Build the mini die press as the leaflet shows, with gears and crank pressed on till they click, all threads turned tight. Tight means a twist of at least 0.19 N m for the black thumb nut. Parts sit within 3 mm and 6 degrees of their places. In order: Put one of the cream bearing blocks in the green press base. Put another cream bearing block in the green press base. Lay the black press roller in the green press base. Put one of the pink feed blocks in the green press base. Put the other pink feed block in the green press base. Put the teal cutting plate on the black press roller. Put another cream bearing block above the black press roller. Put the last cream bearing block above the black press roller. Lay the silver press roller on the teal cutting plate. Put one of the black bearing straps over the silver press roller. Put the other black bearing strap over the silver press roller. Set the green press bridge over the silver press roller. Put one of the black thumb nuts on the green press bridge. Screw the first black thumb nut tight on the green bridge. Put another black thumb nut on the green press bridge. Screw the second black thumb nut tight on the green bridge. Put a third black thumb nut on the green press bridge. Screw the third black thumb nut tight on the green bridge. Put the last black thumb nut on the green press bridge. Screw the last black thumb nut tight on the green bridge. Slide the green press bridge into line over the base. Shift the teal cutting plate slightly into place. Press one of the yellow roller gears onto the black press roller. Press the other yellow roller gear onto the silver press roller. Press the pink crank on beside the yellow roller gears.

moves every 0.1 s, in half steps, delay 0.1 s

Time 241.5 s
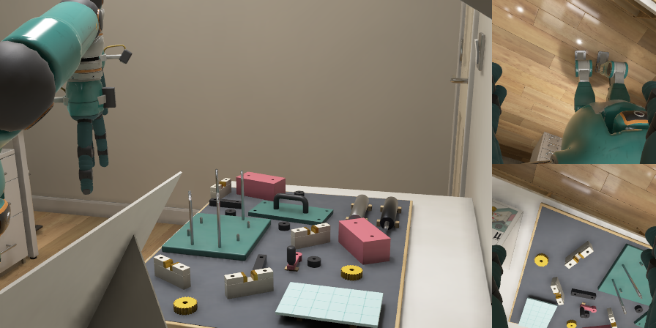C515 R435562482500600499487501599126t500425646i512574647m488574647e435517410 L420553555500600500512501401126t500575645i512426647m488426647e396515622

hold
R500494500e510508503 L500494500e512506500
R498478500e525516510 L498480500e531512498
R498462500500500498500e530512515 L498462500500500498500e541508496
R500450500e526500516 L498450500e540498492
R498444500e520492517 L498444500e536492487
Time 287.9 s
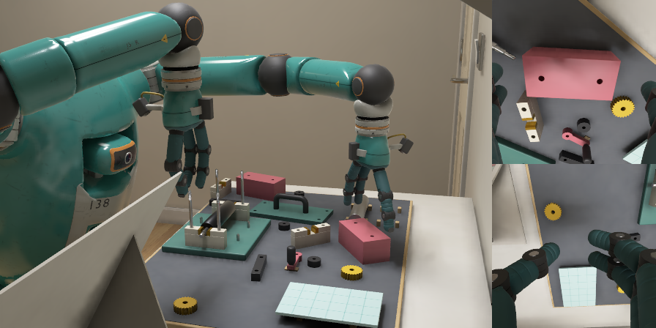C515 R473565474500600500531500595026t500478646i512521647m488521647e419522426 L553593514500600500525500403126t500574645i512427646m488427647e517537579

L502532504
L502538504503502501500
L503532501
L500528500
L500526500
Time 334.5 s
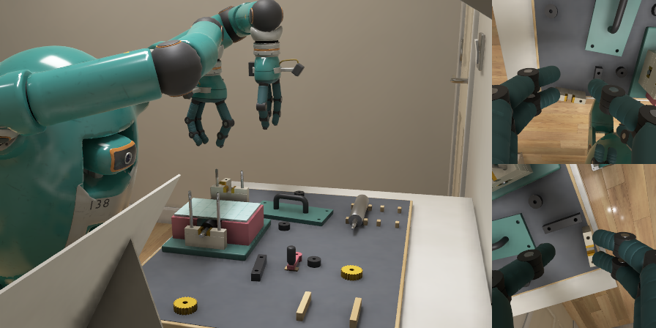C515 R478574584499600499418500557035t500473645i512525647m488525646e467525512 L510565589500600501468501405026t500522645i512479647m488479647e491513661

R501574550501484497500
R500586520501494497500
R502574504e504536498
R500552500e502522495
R499526498500500500500
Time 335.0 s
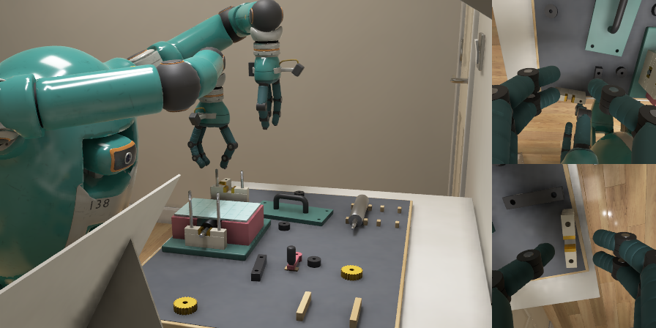C515 R478593596500600499411501545036t500473645i512526647m488526646e466535523 L510565589500600501468501405026t500522645i512479647m488479647e491513661

hold
hold
hold
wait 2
R505514496
R507528492500498500500
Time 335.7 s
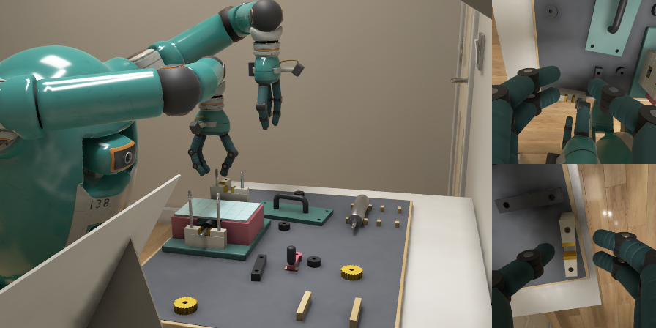C515 R478595596500600499411501545036t500473645i512526647m488526646e466537523 L510565589500600501468501405026t500522645i512479647m488479647e491513661

R507534492
R505532496
R501530497
R499526498
R500514500
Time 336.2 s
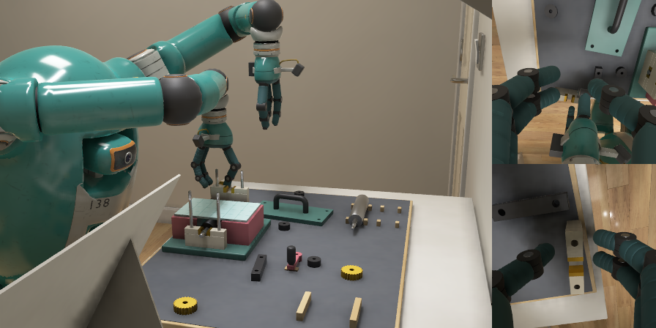C515 R479604595500600499410500544036t500473645i512526647m488526646e466541522 L510565589500600501468501405026t500522645i512479647m488479647e491513661

hold
R500500500
Rt500503500i500496500m500496500
Rt500504500i500495500m500495500
Rt500504500i500495500
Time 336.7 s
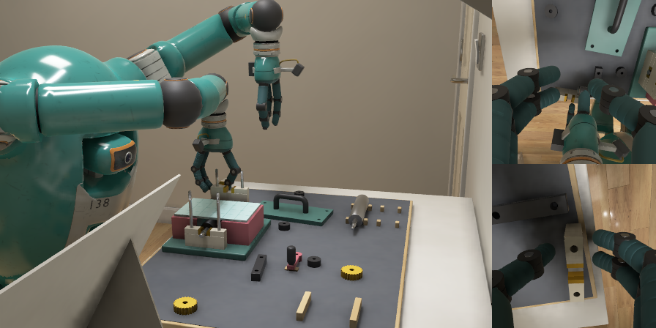C515 R479605595500600499410500544033t500474645i512524647m488524646e466542522 L510565589500600501468501405026t500522645i512479647m488479647e491513661

Rt500504500i500495500m500495500
Rt500504500i500495500m500495500
Rt500504500i500495500m500495500
Rt500504500i500495500m500495500
Rt500504500i500495500m500495500
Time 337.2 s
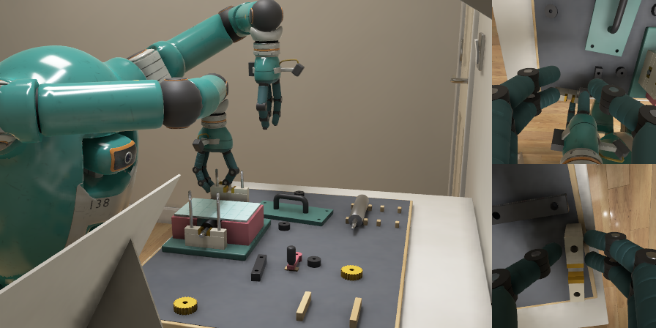C515 R479605595500600499410500544018t500481645i512516647m488516646e466542522 L510565589500600501468501405026t500522645i512479647m488479647e491513661

Rt500504500i500495500m500495500
Rt500504501i500495500m500495500
Rt500501500i500499500m500499500
Rt500508496i500494497m500494497
Rt500516492i500488494m500488494
Rt500521490i500484493m500484493
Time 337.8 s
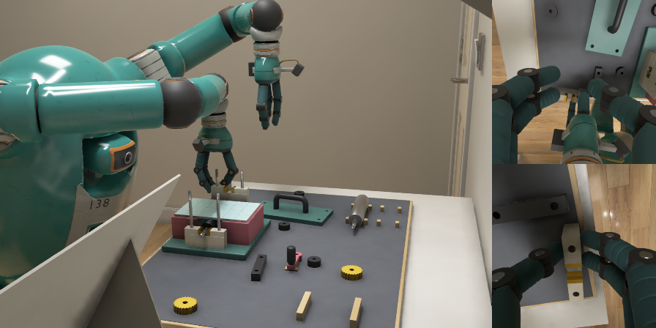C515 R479605595500600499410500544012t500484645i512513647m488513646e466542522 L510565589500600501468501405026t500522645i512479647m488479647e491513661

Rt500519491i500484493
Rt500519491
hold
hold
R500474500 L514508491500514500500t500509500i500491500m500491500
R500446500 L527518483500526500500t500510500i500490500m500490500
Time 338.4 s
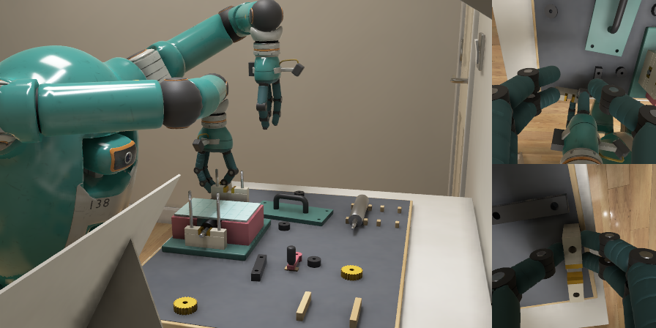C515 R479603595500600499410500544010t500485645i512512646m488513646e466541522 L511565589500600501465501406029t500524645i512478647m488478647e491513660

R502420499 L536524479500532500500
R500404500e497446503 L538524478500534500500
R500392500e494434505 L540524477500536500500
R499392498 L539526475500536500500
R499400487501508502500 L537526476500536500500e522496472
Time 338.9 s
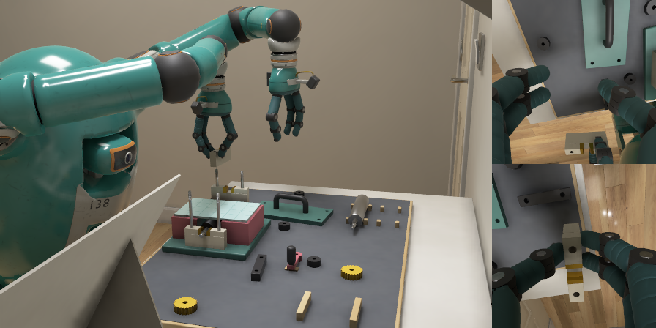C515 R479578594500600499410501544010t500485645i512512646m488513646e465526522 L521572582500600501437501422045t500532645i512469647m488469647e498514653

R497414470501518502500 L537524476500536500500
R497444451500526500500 L540522477499536498500
R494476439500532500500 L540526477500536500500
R494496434501536502500 L537526476500536500500
R496502434501538502500 L537524476499536498500
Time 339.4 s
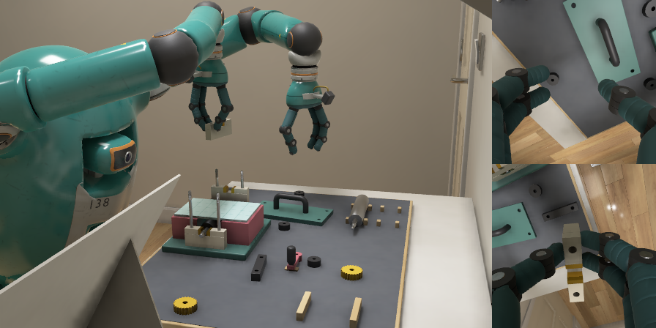C515 R478565582500600500424500565010t500485645i512512646m488513646e467521509 L531579576499600501415500448045t500532645i512469647m488469647e505515645

R494504434501538502500e505500429 L538524478499536498500
R493504433501538502500e501500427 L538524478500536500500
R493504433501538502500e499500430 L539524475500536500500
R495504432500538500500 L539524475500536500500e519506465
R493506433500536500500 L538526478500536500500
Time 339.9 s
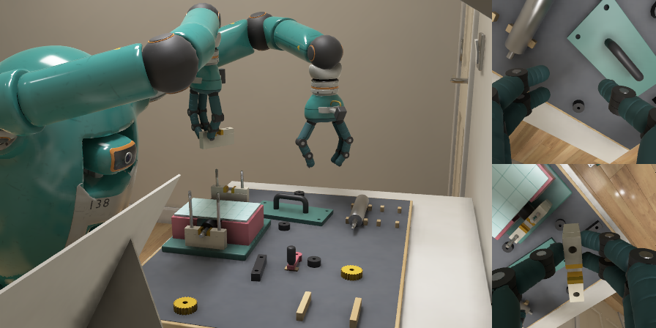C515 R476566563500600501452499587010t500485645i512512646m488513646e467521490 L542585570499600501402499479046t500532645i512469647m488469647e510518636

R494504434501536502500 L538522478499538498500
R494504434501538502500 L538526478502536499500
R494502434500538500500 L539524475502536499500
R494504434500536500500 L537524476500536500500
R494504434501536502500 L536524477500536500500
